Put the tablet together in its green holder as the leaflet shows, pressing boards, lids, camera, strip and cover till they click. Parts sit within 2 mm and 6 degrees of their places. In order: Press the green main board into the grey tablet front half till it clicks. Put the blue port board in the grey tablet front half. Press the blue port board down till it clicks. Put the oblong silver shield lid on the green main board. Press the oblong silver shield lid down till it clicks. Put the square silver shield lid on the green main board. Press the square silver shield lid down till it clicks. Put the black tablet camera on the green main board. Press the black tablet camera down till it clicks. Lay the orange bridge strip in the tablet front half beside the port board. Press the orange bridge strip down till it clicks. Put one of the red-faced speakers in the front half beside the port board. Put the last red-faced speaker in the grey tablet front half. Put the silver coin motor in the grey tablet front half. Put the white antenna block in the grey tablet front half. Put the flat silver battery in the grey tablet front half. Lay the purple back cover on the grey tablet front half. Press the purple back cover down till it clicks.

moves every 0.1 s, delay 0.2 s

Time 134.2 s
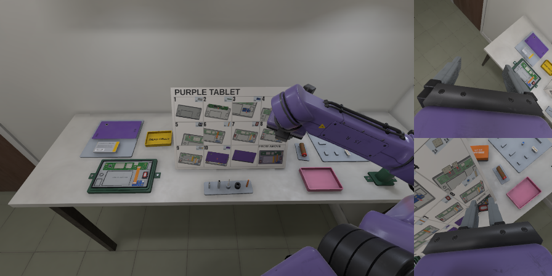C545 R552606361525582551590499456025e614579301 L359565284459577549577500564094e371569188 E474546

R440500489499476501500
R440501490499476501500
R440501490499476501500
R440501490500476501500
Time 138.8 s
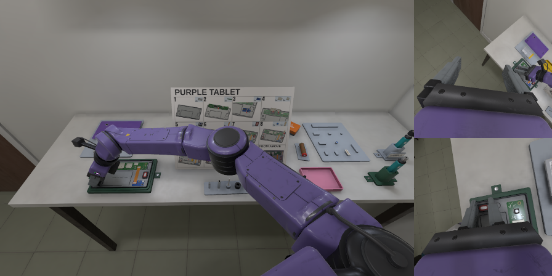C545 R399645343444582492499509600034e509584326 L359565284459577549577500564094e371569188 E474546

hold
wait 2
R500499500
R500496500
R500493500
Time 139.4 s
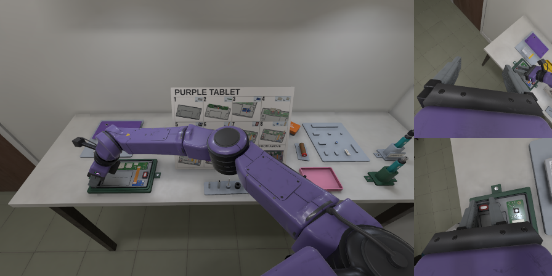C545 R399645343444583492499509600029e510584326 L359565284459577549577500564094e371569188 E474546

R500490500
R500490500500500500512
R500492500
hold
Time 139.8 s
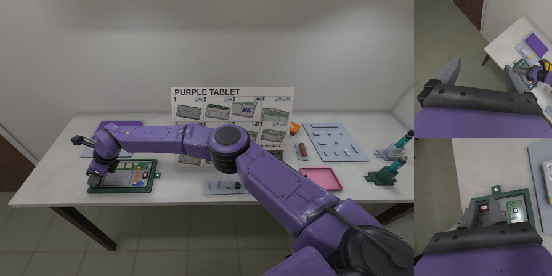C545 R399642343444583492499509600034e510582326 L359565284459577549577500564094e371569188 E474546

hold
hold
hold
R514482500501501500485
R530466501501503500500
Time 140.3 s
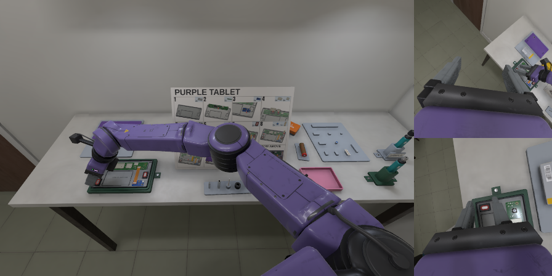C545 R399641343444583492499509600041e510582327 L359565284459577549577500564094e371569188 E474546

R546458502501505501500
R556465502500505501500
R561475502500506500500
R564484502500506500500
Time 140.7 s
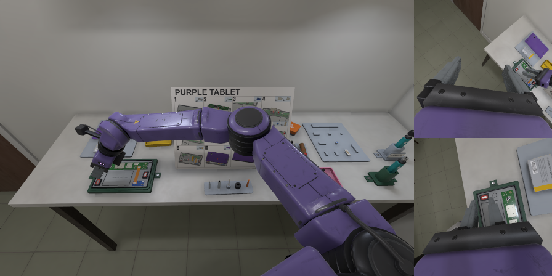C545 R412629344443582496504508600026e526572335 L359565284459577549577500564094e371569188 E474546

R565489502500507500500
R567490502500506500500
R567490502500506500500
R567490502500506500500
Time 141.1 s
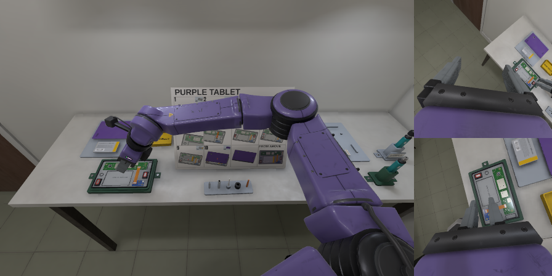C545 R435624345442582501512507599026e550567338 L359565284459577549577500564094e371569188 E474546

R566491502499507500500
R566491503500507499500
R567494503500507499500
R567495504500507500500
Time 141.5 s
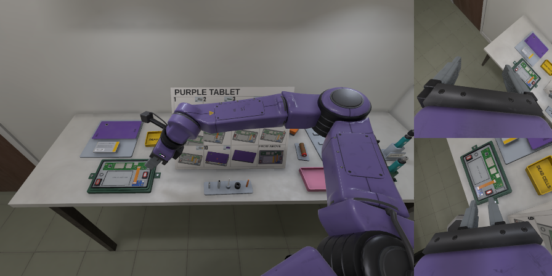C545 R459620345442581506520507598026e573565334 L359565284459577549577500564094e371569188 E474546

R567498505500508500500
R567499506500508500500
R567500506501508499500
R567500506501508499500
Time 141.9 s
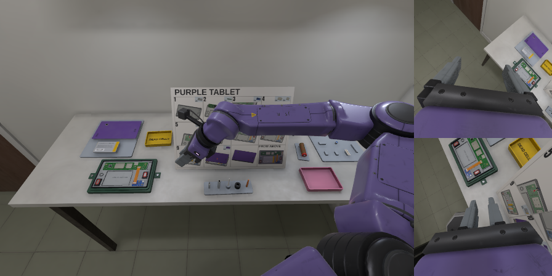C545 R482619347442581512529507595026e596568322 L359565284459577549577500564094e371569188 E474546

R567500506500508500500
R567500506500508500500
R567500507500508500500
R567500508501509499500
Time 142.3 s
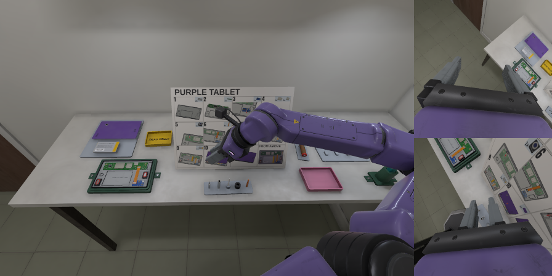C545 R506619349443580518539506592026e613577303 L359565284459577549577500564094e371569188 E474546

R567501510501509499500
R567501511501510500500e513517445
R568501511500510500500e509514448
R568501511500510500500e505511453
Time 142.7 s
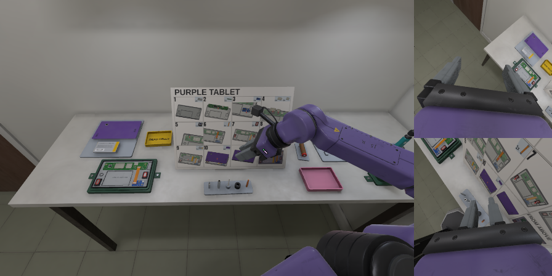C545 R529619352446580525548505587026e620586282 L359565284459577549577500564094e371569188 E474546

R568500512501510499500
R568501513501510499500
R568500515501511500500
R567501516501511500500
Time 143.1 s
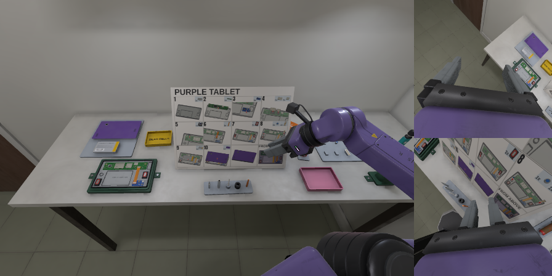C545 R553619357449580533559504581026e622589267 L359565284459577549577500564094e371569188 E474546

R567500517501512500500
R566501518501512499500
R566500520501513499500
R566500521501513499500e501496500
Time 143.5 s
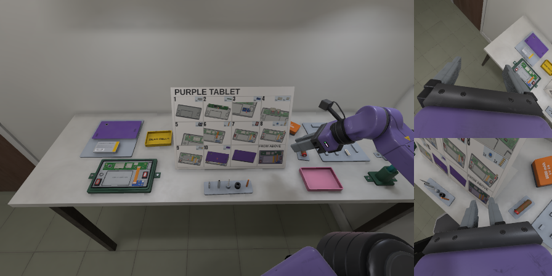C545 R577619362454579540569504572026e621591260 L359565284459577549577500564094e371569188 E474546

R565501524502514500500e501497504
R564502526502515500500e502495509
R562503529502516499500e501498514
R561505532502516499500e501498519
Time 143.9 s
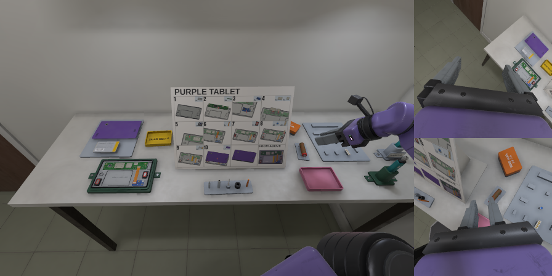C545 R600619371461578549580503560026e621590261 L359565284459577549577500564094e371569188 E474546

R558510535502517499500e500499523
R556517538502518499500e500497527
R550524539502518499500e499498531
R544531537502517499500
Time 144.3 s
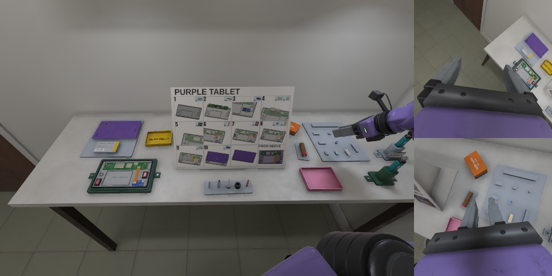C545 R621622382472577557591502542026e621589269 L359565284459577549577500564094e371569188 E474546

R531539528501512499500
R519544518501507499500
R509536509
R503524504
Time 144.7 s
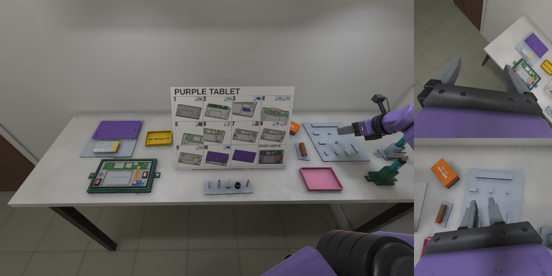C545 R633635393481577561596501528026e620590278 L359565284459577549577500564094e371569188 E474546

hold
R499504500
hold
hold
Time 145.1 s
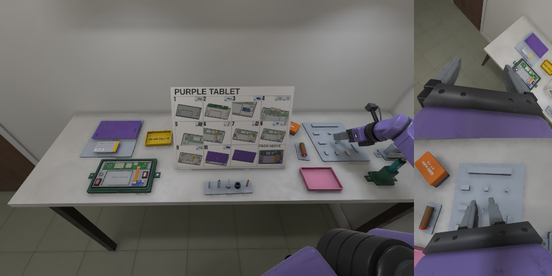C545 R634641394482576562596501527026e620591280 L359565284459577549577500564094e371569188 E474546

hold
R500505499500500499492
R500509499
R500511499
R500509500
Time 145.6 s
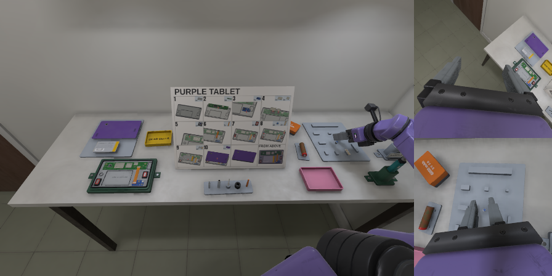C545 R634642394483577562596500527018e620591280 L359565284459577549577500564094e371569188 E474546

R500506500
hold
hold
R500500500
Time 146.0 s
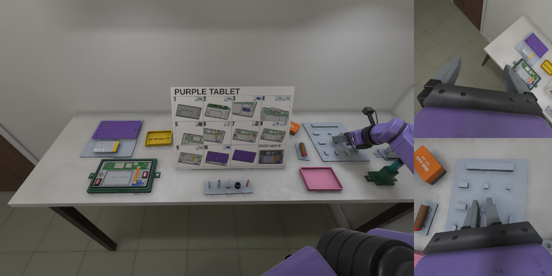C545 R634645394483577562596500527018e620592280 L359565284459577549577500564094e371569188 E474546

hold
R500500500500500500490
hold
hold
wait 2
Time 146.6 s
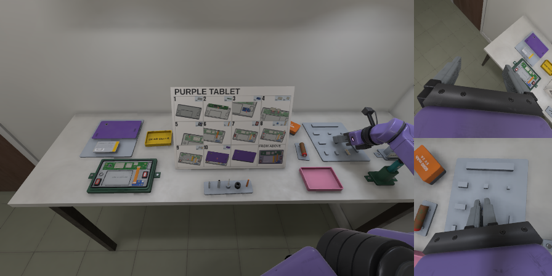C545 R634645394483577562596500527009e620592280 L359565284459577549577500564094e371569188 E474546

R500500500500500500497
R500497500
R499479498
R496459495500499500500
R486448486500496500500
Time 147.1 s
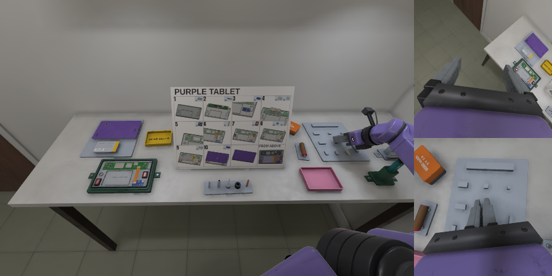C545 R634645394483577562596500527008e620591279 L359565284459577549577500564094e371569188 E474546

R474449477500494500500
R462459468500491500500
R453469464499490500500
R446479464499489501500
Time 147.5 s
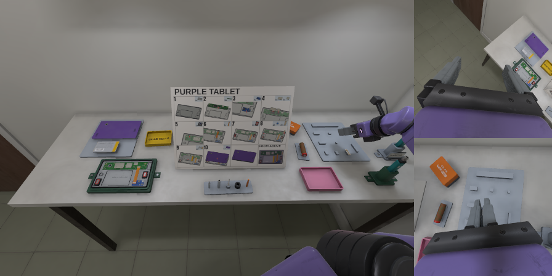C545 R628627388480576561595499532008e621590271 L359565284459577549577500564094e371569188 E474546

R442486466499489501500e499501470
R438493469500489501500
R436497472500490500500
R434500475500490500500
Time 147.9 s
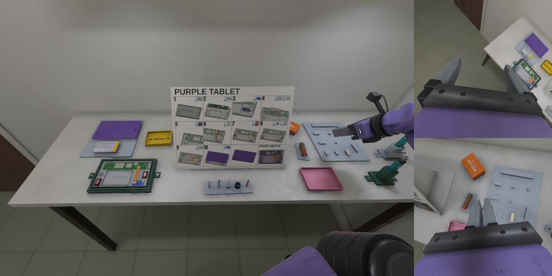C545 R609620376473577558590499543008e621591260 L359565284459577549577500564094e371569188 E474546

R433500477499491501500
R432501479499491501500
R432500482499492501500
R432500483500492501500
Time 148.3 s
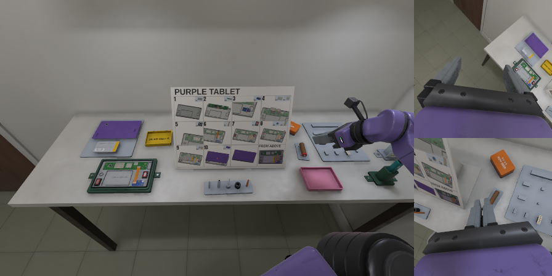C545 R586619367467577555585499553008e620592256 L359565284459577549577500564094e371569188 E474546

R431500485500492501500e503495515
R432500486500492501500
R432501488500493500500
R432500489500494500500
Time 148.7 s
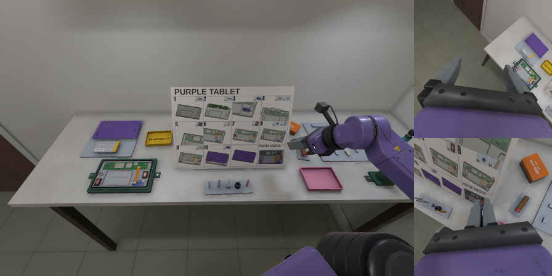C545 R562619362461577551579499561008e621591261 L359565284459577549577500564094e371569188 E474546

R432500490500494501500
R432500491500494501500
R432500491500494501500
R432499492500494500500
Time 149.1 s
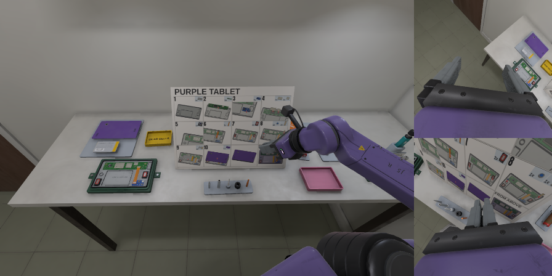C545 R538620358458577548575500567008e621587276 L359565284459577549577500564094e371569188 E474546

R432500493500494500500
R432500495500494500500
R432500496500494501500
R432500496500495501500
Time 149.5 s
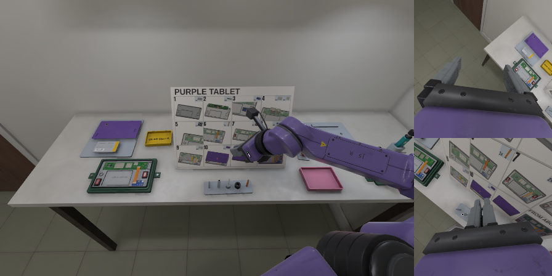C545 R513620355454577545570499572008e614578301 L359565284459577549577500564094e371569188 E474546

R432500496500495501500e447473557
R432500496500495500500e440478552
R431500497500495500500
R431500497500495501500
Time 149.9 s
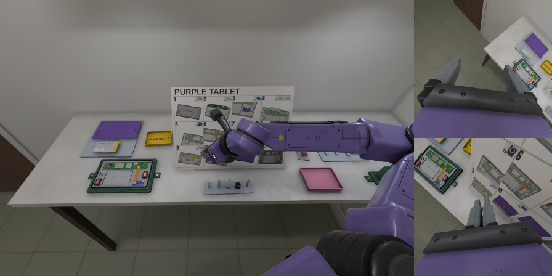C545 R489620353452577542565500576008e596568322 L359565284459577549577500564094e371569188 E474546

R432502498501495501500
R432504499501495501500
R432506500500496501500
R432508500500496501500
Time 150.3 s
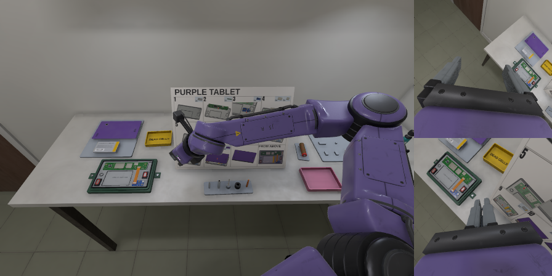C545 R465621352449577539560500580008e572564334 L359565284459577549577500564094e371569188 E474546

R432509500500496500500
R433509501500496500500
R433508501500496501500
R433509501501496501500
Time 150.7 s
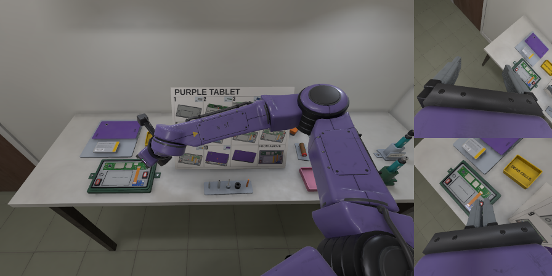C545 R440624352448577536556500583008e548565338 L359565284459577549577500564094e371569188 E474546

R433510501501496501500
R435512502501496501500
R440518502500496501500
R451529502
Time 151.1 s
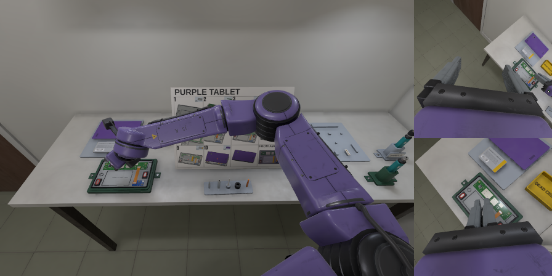C545 R416628352446577533552500586008e526569334 L359565284459577549577500564094e371569188 E474546

R465537502
R480532502
R492521503
R499510503
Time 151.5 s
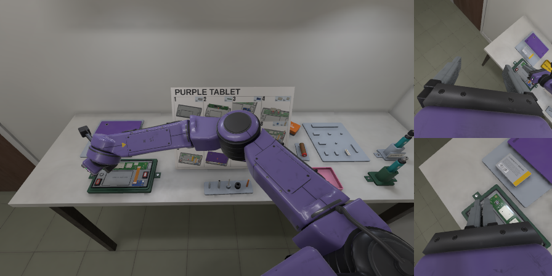C545 R400639352445577531549500587008e511579328 L359565284459577549577500564094e371569188 E474546

hold
hold
hold
hold
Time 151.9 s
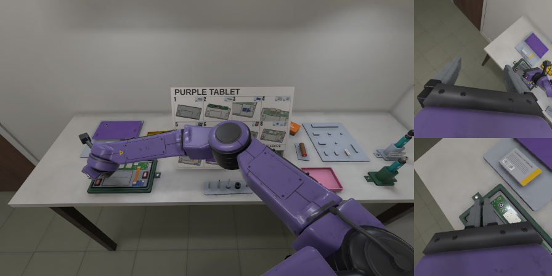C545 R399642352444577531549500587008e511580327 L359565284459577549577500564094e371569188 E474546

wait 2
R501502500
R501505500
R500506500
R500505500
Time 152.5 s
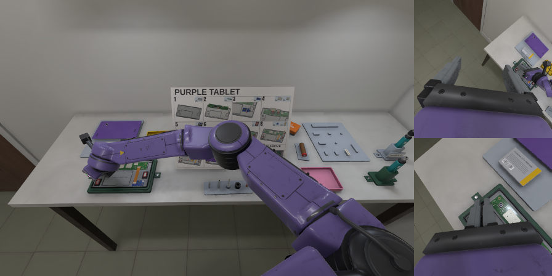C545 R399643352444577532549500587008e511581327 L359565284459577549577500564094e371569188 E474546

hold
R500501500501500500505
hold
R500500500500500500500
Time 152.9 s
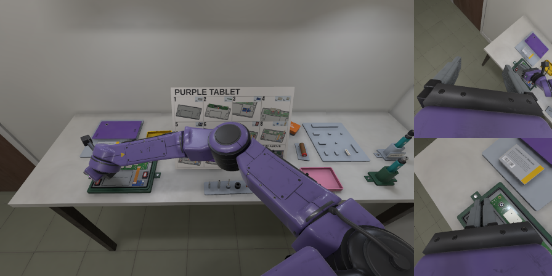C545 R399645352444577532549500587013e511582327 L359565284459577549577500564094e371569188 E474546

hold
hold
hold
R500499500
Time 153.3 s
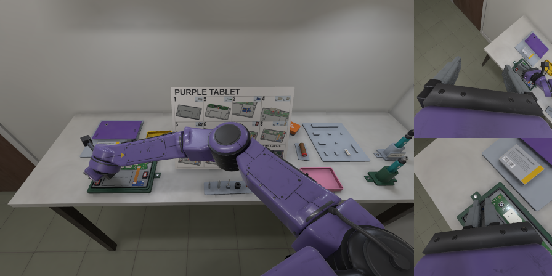C545 R399645352444577532549500587013e510582327 L359565284459577549577500564094e371569188 E474546

R500496500
R500493500
R500490500
R501489500500500500527
R501492500
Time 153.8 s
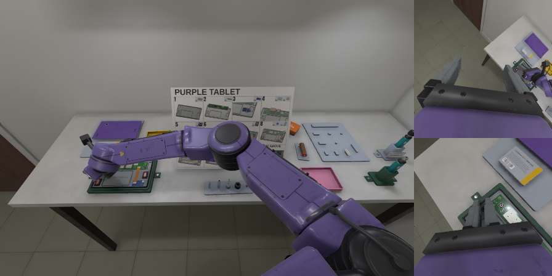C545 R399643352444577532549500587013e511581327 L359565284459577549577500564094e371569188 E474546

hold
R500499500
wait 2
R508478500500501500486
R518458500500502500500
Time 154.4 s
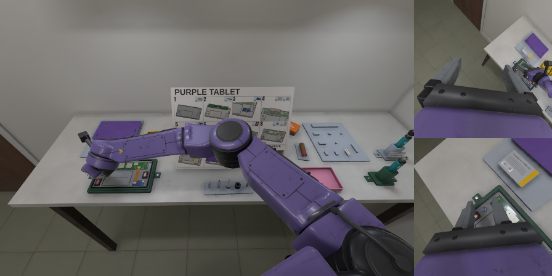C545 R399641352444577532549500587040e511579327 L359565284459577549577500564094e371569188 E474546

R530444500500504499500
R539447499499505499500
R548457500499506498500
R556468500498507498500
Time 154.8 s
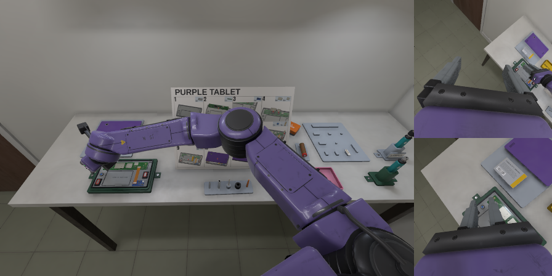C545 R406627352445577534552500585026e520568332 L359565284459577549577500564094e371569188 E474546

R562477501498508498500
R565481501498508498500
R566483501498508498500
R566483500498508497500
